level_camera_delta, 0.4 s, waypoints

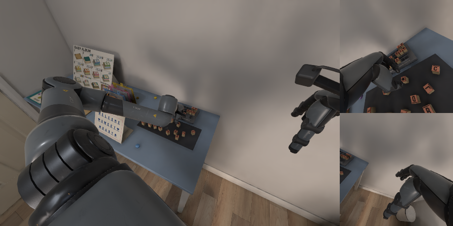R 294 238 181, 0 100 0, 65 0 76, 96, tips 17 -13 122, 29 106 123, 6 107 125, -18 107 121. L 46 560 495, 0 100 -1, -37 -1 -93, 11, tips 17 -27 124, 25 -66 124, 6 -44 75, -13 -40 67. Camera 620, 0 72 70, 100 0 0

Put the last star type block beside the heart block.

R500500500 L501520499500499500501t500501500i500500500m500500500r500500501
